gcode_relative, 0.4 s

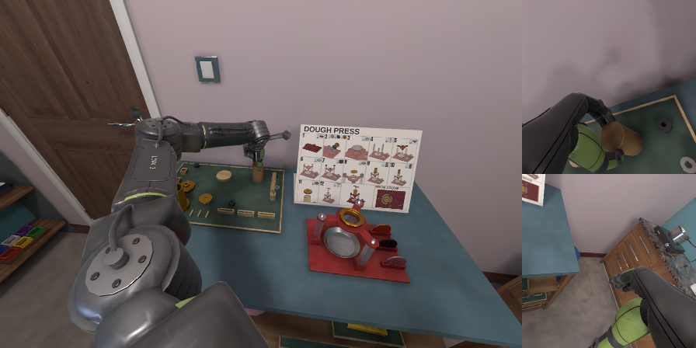R 423 -294 251, 0 0 -100, 100 0 0, 96, tips 15 -12 123, 21 106 124, 4 106 125, -13 107 122, -28 104 102. L 498 606 92, 0 0 -100, -46 -89 0, 40, tips 15 -18 124, 24 -74 125, 6 -73 125, -10 -40 59, -21 -40 53. Base. Head 51 38. Camera 77 68 575, 50 61 -62, 77 -63 0

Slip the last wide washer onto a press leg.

T2 G91 G1 X0.2 Y0.9 Z10.5 A0.0 B0.0 C0.0 S25.3
T2 M100 (ring) 0.2 -0.8 -1.0
T2 M100 (little) -0.4 -0.9 -1.0
